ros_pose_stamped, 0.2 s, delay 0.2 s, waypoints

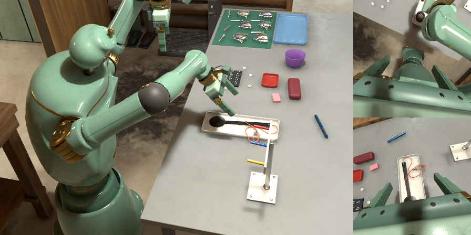R 634 37 146, 63 -8 -77, -13 -99 -1, 110. L 399 103 375, 0 0 -100, 0 -100 0, 110. Camera 581 -1082 1051, -11 75 -65, 99 8 -8
right_pose: {position: {x: 0.6342, y: 0.0366, z: 0.1463}, orientation: {x: 0.938, y: -0.065, z: 0.339, w: 0.017}}
right_gripper: {position: 0.1098}
left_pose: {position: {x: 0.3988, y: 0.1031, z: 0.3754}, orientation: {x: 1.000, y: 0.001, z: -0.001, w: 0.001}}
left_gripper: {position: 0.1100}

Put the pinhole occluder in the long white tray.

right_pose: {position: {x: 0.6343, y: 0.0340, z: 0.1522}, orientation: {x: 0.939, y: -0.063, z: 0.339, w: 0.017}}
right_gripper: {position: 0.1100}
left_pose: {position: {x: 0.3989, y: 0.1032, z: 0.3754}, orientation: {x: 1.000, y: 0.001, z: -0.001, w: 0.001}}
